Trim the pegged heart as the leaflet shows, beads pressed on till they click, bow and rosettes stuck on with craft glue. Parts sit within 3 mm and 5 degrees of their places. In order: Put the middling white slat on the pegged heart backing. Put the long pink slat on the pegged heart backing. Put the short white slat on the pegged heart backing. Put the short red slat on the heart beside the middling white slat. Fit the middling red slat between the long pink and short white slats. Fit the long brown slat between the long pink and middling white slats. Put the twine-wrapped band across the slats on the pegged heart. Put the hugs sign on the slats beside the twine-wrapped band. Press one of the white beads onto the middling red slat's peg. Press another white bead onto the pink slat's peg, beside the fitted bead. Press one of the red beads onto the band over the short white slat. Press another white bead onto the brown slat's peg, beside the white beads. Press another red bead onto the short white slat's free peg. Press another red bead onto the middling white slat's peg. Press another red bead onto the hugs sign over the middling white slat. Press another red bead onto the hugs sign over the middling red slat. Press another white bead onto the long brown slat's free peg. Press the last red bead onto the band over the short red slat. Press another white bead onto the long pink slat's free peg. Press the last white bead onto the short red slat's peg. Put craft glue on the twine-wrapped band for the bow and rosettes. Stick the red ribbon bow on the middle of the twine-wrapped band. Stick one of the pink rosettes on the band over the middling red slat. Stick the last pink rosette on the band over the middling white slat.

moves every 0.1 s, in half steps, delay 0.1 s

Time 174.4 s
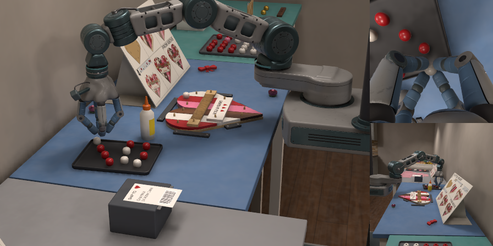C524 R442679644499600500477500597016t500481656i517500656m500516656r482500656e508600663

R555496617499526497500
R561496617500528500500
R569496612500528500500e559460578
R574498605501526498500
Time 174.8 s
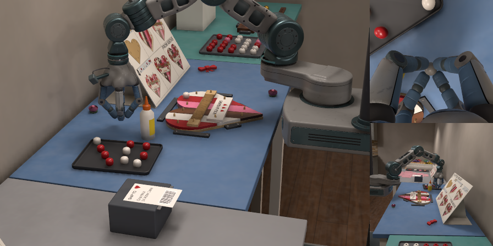C524 R454678668499600500496500600016t500481656i517500656m500516656r482500656e519589681

R583498600501526498500
R588498593501528498500
R594498587499528497500
R600498583498526499500
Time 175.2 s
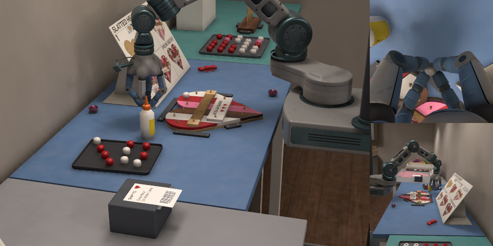C524 R472678688499600500516500599016t500481656i517500656m500516656r482500656e533580694

R602500579500526500500
R601500575501526498500
R590502566501522498500
R573504555499518497500
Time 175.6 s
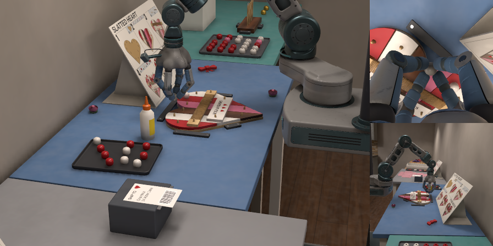C524 R493678704499600500534500594016t500481656i517500656m500516656r482500656e550572704

R543514532499512497500
R516522513
R504518501
hold
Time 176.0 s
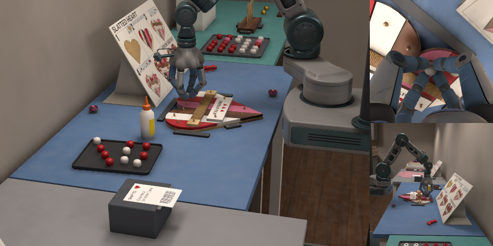C524 R501681710500600499541501591016t500481656i517500656m500516656r482500656e557570708

hold
hold
hold
hold
R498504499
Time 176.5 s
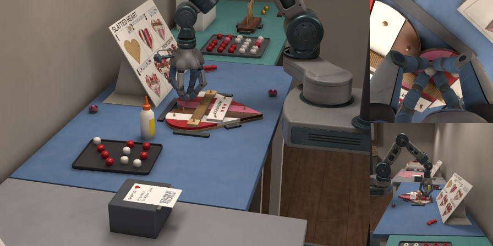C524 R501682710500600500540500591016t500481656i517500656m500516656r482500656e556570708

R498508499
R498510499
R500510500
R500508500
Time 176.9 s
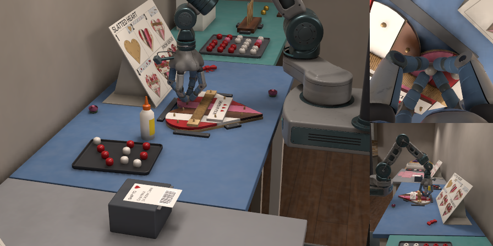C524 R500683710500600500540500591016t500481656i517500656m500516656r482500656e555571708

R500506500
hold
hold
hold
R502508501t500508496i486499492m500485491r513499493
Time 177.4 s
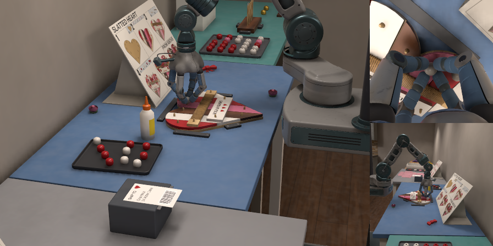C524 R500684710500600500540500591016t500481656i517500656m500516656r482500656e555571708

R504514500i485499492m500484491r514499493
R503516499t500509496i485499492r515499492
R502516501i485499492r514499493
R502516501
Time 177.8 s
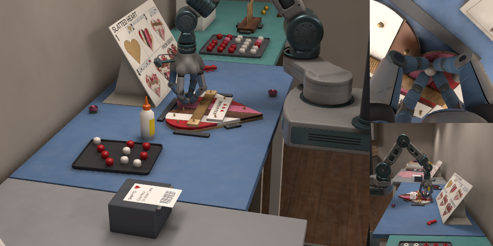C524 R501685710500600500540500591016t500481656i517500655m500516655r482500655e554572708

R502514501
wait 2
R502506501
R502498501t500507497i489500494m500489494r511500494
R502498501t500502499i496500498m500496498r504500498
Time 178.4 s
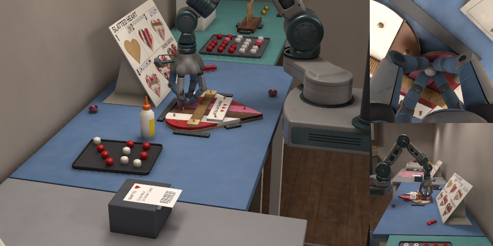C524 R501685710500600500540501592016t500481656i517500655m500516655r482500655e554572708

Rt500499500i501500500m500501500r499500500
Rt500498500i502500500m500502500r498500500
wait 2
R500498500
R500488500
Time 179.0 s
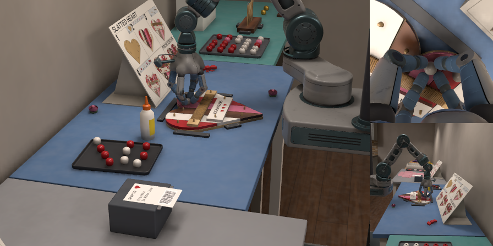C524 R501685710500600500540500591020t500479656i520500656m500518656r480500655e554572708

R497476497502498501500t500495500i506500500m500507500r494500500
R480464486502490501500t500494501i508500501m500509501r492500501
R456460470500480500500t500493501i508500501m500509501e490504487
R428474450500466500500t500496501i505500501m500506501r495500501e459520479
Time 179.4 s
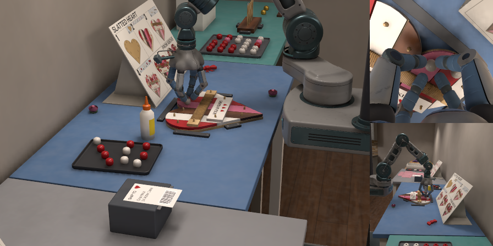C524 R500681709499600500538500593029t500475656i524500656m500523656r476500656e556570707

R406492432500456500500i503500501m500504501r497500501
R395500424500450500500
R394502421500448500500
R400500417500448500500
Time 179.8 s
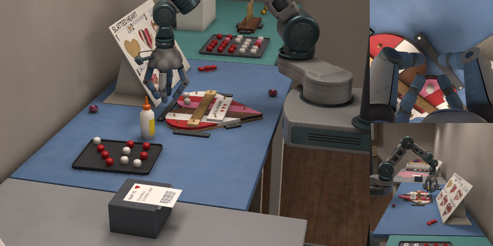C524 R481677696500600500509500600038t500471657i528500657m500529657r472500657e543575701

R407502409500448500500t500499500
R415502399499446502500
R422502393499446502500
R432502389501448503500
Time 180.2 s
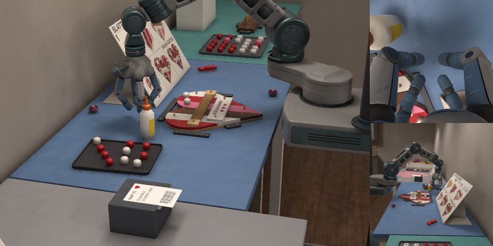C524 R462677678501600500471500596039t500471657i529500657m500529657r471500657e526584689

R439504383501448503500
R447502380499448502500e452550425
R454502383499450502500
R460502396499456502500
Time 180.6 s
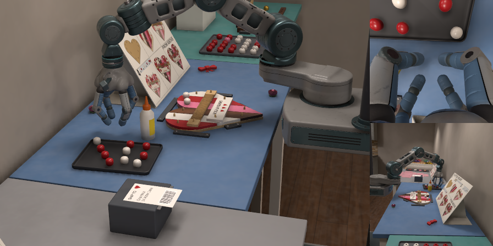C524 R448678654501600500437500578040t500470657i529500657m500529657r471500657e514593674

R467502411499464502500
R475502438499474502500
R485502462500484500500
R494500483
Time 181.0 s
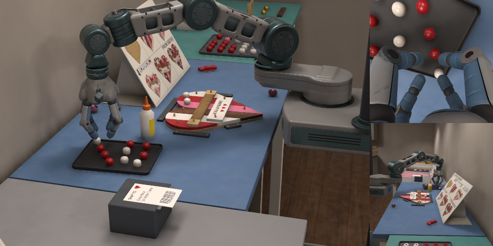C524 R441678635500600500419500558040t500470657i529500657m500529657r471500657e508601660

hold
R501500503499500502500
hold
hold
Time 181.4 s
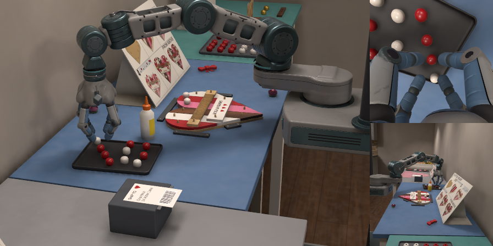C524 R440678633500600500417500555040t500470657i529500657m500529657r471500657e507602658

hold
R498512499t500504500i496500500m500496500r504500500
R497526501
R497538501t500504500m500496500
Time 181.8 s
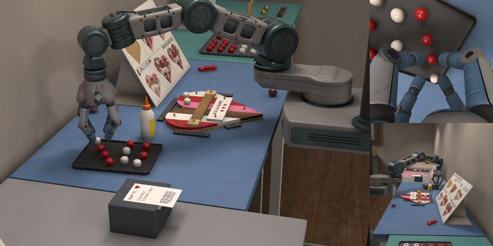C524 R440679633500600500417500555039t500471657i528500657m500529657r472500657e507603659

R499540502i497500499m500497499r502500499
R501534503t500504498i492500497m500493497r507500497
R499526502t500501499i498500499m500498499r502500499
R500514500t500504499i494500498m500494498r506500498
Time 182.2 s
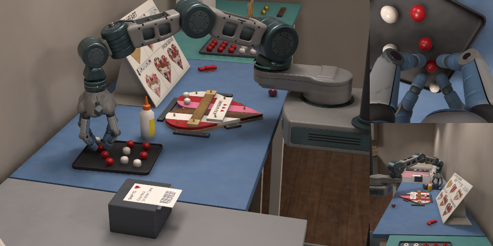C524 R440687633500600500417500555029t500475657i523500656m500524656r476500656e506606658

Rt500505498i492500496m500491497r508500497
Rt500506498i490500496m500490496r509500496
Rt500500502i505500503m500502503r494500503
Rt500496502i505500502m500505502r496500502
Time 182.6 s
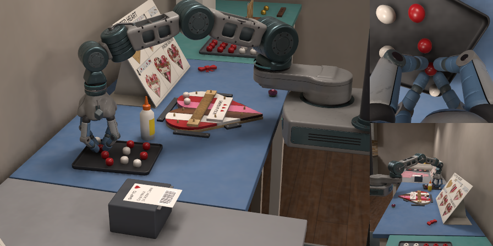C524 R440689633500600500417500555018t500480655i518500654m500517654r482500654e505606658

Rt500499500i499500500m500499500r501500500
Rt500506497i490500496m500491496r511500496
Rt500508497i488500495m500488495r512500495
Rt500498502i505500502m500505502r495500502
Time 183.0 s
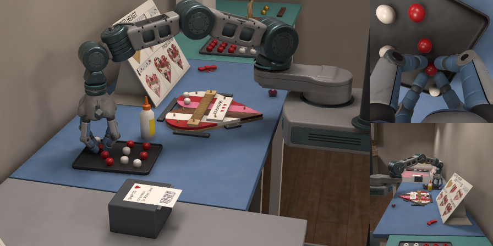C524 R440689633500600500417500555019t500480655i519500655m500518655r481500655e505606658

Rt500498501i501500501m500501501r499500501
Rt500501499i495500498m500496498r505500498
R500500500t500507497i488500495m500489495r512500495
Rt500506497
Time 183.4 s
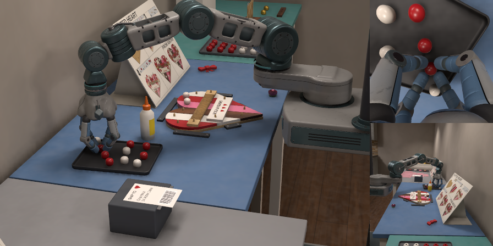C524 R440689633500600500417500555019t500479656i519500656m500518656r481500656e505606658

Rt500505498i491500496m500492496r508500496
R501500503t500501499i497500498m500497498r503500498
Rt500499500i501500500m500501500r499500500
R499492502t500498500i502500500m500502500r498500500
R500480500r499500500
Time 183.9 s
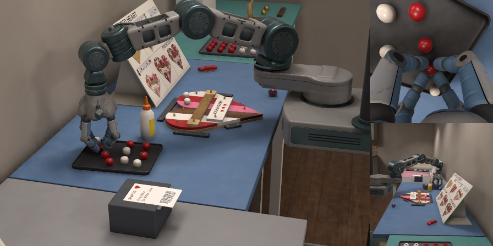C524 R440689633500600500417500555018t500480655i518500655m500517655r482500655e506606659

R500462500
R500448500t500498500i502500500m500502500r498500500
R500454500t500494501i508500501m500508501r493500501
R500474500t500493502i508500502m500509502r492500502
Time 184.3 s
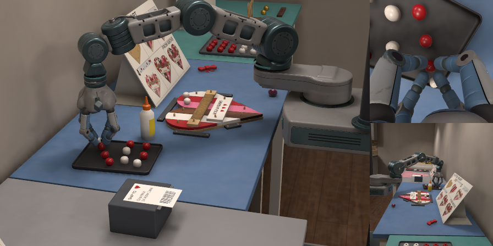C524 R440682633500600500417500555021t500478655i520500656m500518655r480500655e506603659

Ri507500502m500509502r493500502
R500498500t500497501i504500501r495500501
Ri503500500
Rt500499500i502500500
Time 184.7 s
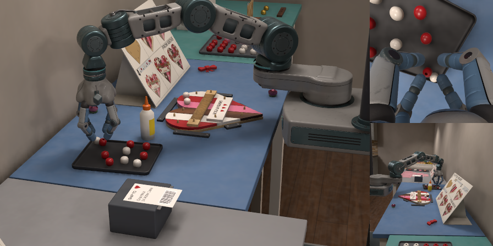C524 R440678633500600500417500555037t500472657i528500657m500528657r472500657e507602659

hold
R499498502499500502500t500491500i508500500m500509500r492500500
R494494504494500504500t500490500i510500500m500511500r490500500
R488490508485500511500t500491500i509500500
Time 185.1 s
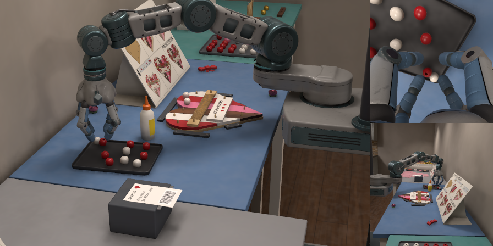C524 R440678633499600499417500555046t500467657i532500657m500532657r468500657e507601659

R481488514470500520500
R481488516460500525500
R483488515464500520500
R488492508475500514500
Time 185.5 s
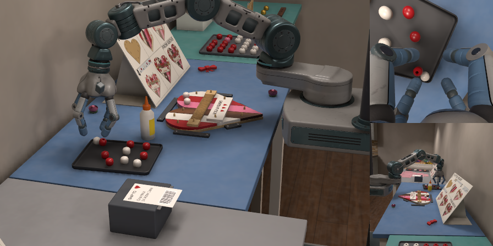C524 R436676636485597479417499556060t500460657i539500657m500539657r461500657e510597670

hold
R498498499495500502500
hold
R499500502
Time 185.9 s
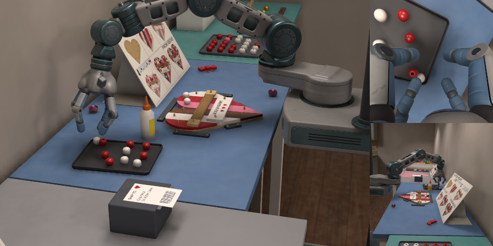C524 R435675636481594472417500556060t500460657i539500657m500540657r461500657e512595676

hold
hold
R500508500
R498516499e499514502
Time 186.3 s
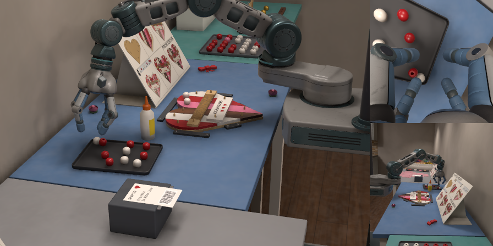C524 R434675636481594472417500556060t500460657i539500657m500540657r461500657e512595676

R500524500
R500526500
R501522498
R501514498
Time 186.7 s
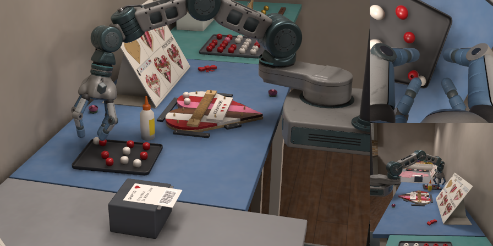C524 R434680636481594472417500556060t500460657i539500657m500540657r461500657e511598677

R505508498
R510504496
R514502493r497500501
R514502493r496500501
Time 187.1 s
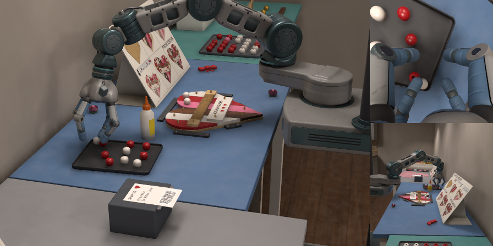C524 R436681635481594472417500556060t500460657i539500657m500540657r464500656e512598676

R514502491r495500501
R514502491r494500502
R515502489r493500502
R514502491
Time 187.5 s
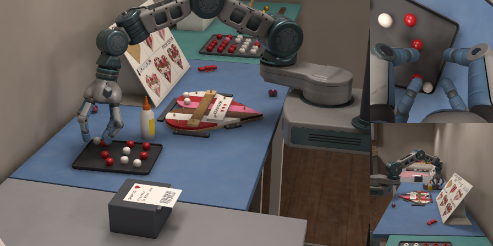C524 R439681633481594472417500556060t500460657i539500657m500540657r462500657e514596676

R512500492r499500500
R511498494r502500499
R506492496
R503484497
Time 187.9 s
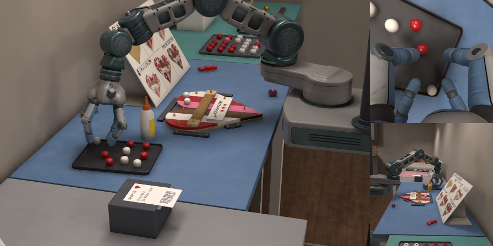C524 R441681631481594472417500556060t500460657i539500657m500540657r459500658e515595675

R500470500r501500500
R500460500
R500464500
R501476498
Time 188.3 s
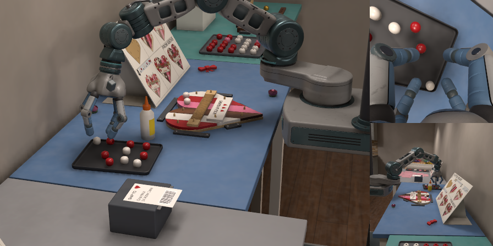C524 R441675631481594472417500556060t500460657i539500657m500540657r460500657e516593675

R500488500
hold
hold
hold
R497502512
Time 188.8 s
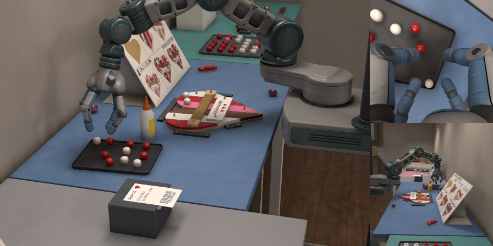C524 R441673631481594472417500556060t500460657i539500657m500540657r460500657e517591676

R495506524
R492506531
R493506527
R496504516
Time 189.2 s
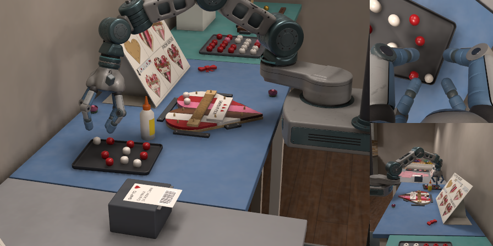C524 R440673636481594472417500556060t500460657i539500657m500540657r460500657e517592678

hold
hold
hold
R500508500
R499520502
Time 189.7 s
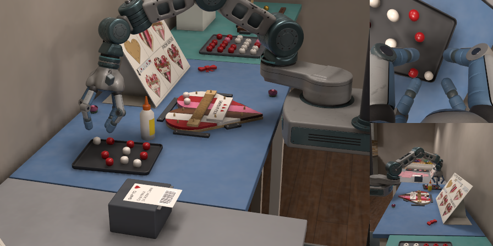C524 R440674637481594472417500556060t500460657i539500657m500540657r460500657e516592679

R499528502
R501528503
R502522501
R502516501e501510503
